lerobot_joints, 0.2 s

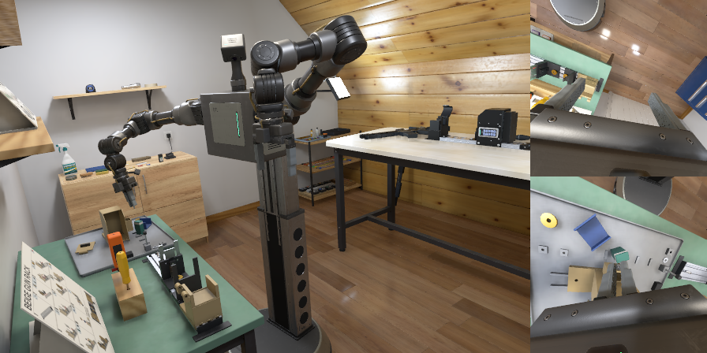R joints 78 68 -97 101 -70 9 100, 411 -438 1000, -10 27 -96, -36 89 29, 10. L joints -4 123 9 120 -75 30 128, 352 513 1282, 0 0 -100, 0 100 0, 110. Torso joints 899. Base. Camera 990 1220 1527, -62 -74 -27, -74 66 -9
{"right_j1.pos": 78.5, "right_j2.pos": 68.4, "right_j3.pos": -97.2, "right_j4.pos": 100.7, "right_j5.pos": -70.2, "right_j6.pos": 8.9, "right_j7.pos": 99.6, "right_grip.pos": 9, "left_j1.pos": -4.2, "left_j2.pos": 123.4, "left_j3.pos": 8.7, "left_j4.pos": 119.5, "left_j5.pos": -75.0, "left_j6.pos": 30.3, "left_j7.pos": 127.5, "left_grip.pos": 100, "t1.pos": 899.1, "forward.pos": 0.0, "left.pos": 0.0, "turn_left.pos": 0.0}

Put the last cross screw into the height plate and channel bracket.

{"right_j1.pos": 74.9, "right_j2.pos": 66.5, "right_j3.pos": -93.9, "right_j4.pos": 104.7, "right_j5.pos": -63.8, "right_j6.pos": 12.4, "right_j7.pos": 104.1, "right_grip.pos": 0, "left_j1.pos": -4.2, "left_j2.pos": 123.4, "left_j3.pos": 8.7, "left_j4.pos": 119.6, "left_j5.pos": -75.0, "left_j6.pos": 30.3, "left_j7.pos": 127.5, "left_grip.pos": 100, "t1.pos": 899.1, "forward.pos": 0.0, "left.pos": 0.0, "turn_left.pos": 0.0}
